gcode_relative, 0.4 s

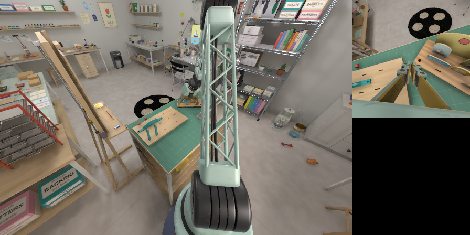R 722 -556 95, 53 8 -84, -32 -91 -28, 3. Camera 40 152 770, 53 -52 -67, -70 -72 0

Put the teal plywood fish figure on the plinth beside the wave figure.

G91 G1 X-6.5 Y-25.8 Z0.9 A-2.8 B-4.9 C16.2 S0.0
